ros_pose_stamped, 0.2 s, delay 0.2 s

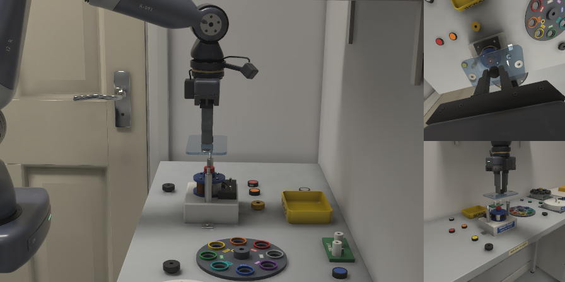R 510 49 1017, -1 0 -100, -4 -100 0, 23. Camera 499 -1178 1340, 2 96 -26, 100 -1 1
pose: {position: {x: 0.5098, y: 0.0494, z: 1.0172}, orientation: {x: 1.000, y: -0.021, z: -0.003, w: 0.001}}
gripper: {position: 0.0227}

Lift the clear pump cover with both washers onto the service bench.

pose: {position: {x: 0.4829, y: -0.0053, z: 1.0237}, orientation: {x: 1.000, y: -0.021, z: -0.004, w: 0.001}}
gripper: {position: 0.0146}
